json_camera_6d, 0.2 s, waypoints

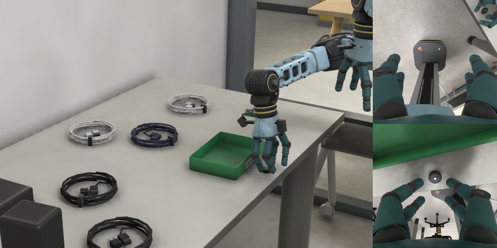R 226 105 1633, 16 96 25, 64 -29 71, 37, tips 19 -26 131, 19 27 131, -19 27 131, -19 -27 131. L 386 -65 1380, 0 93 38, -24 -37 90, 112, tips 19 66 131, 19 -66 131, -19 -66 131, -19 66 131. Camera 743, 1 -93 -38
{"right": {"position": [0.226, 0.105, 1.633], "rotation": [-0.752, -0.049, 0.658, 0.641, -0.289, 0.711], "gripper": 0.037, "thumb": [0.019, -0.026, 0.131], "index": [0.019, 0.027, 0.131], "middle": [-0.019, 0.027, 0.131], "ring": [-0.019, -0.027, 0.131]}, "left": {"position": [0.386, -0.065, 1.380], "rotation": [-0.972, 0.085, -0.219, -0.235, -0.367, 0.900], "gripper": 0.112, "thumb": [0.019, 0.066, 0.131], "index": [0.019, -0.066, 0.131], "middle": [-0.019, -0.066, 0.131], "ring": [-0.019, 0.066, 0.131]}}

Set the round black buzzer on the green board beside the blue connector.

{"right": {"position": [0.226, 0.114, 1.637], "rotation": [-0.752, -0.050, 0.657, 0.641, -0.287, 0.712], "gripper": 0.037, "thumb": [0.019, -0.026, 0.132], "index": [0.019, 0.027, 0.131], "middle": [-0.019, 0.027, 0.131], "ring": [-0.019, -0.027, 0.131]}, "left": {"position": [0.386, -0.065, 1.380], "rotation": [-0.972, 0.084, -0.220, -0.235, -0.368, 0.900], "gripper": 0.112, "thumb": [0.019, 0.066, 0.131], "index": [0.019, -0.066, 0.131], "middle": [-0.019, -0.066, 0.131], "ring": [-0.019, 0.066, 0.131]}}
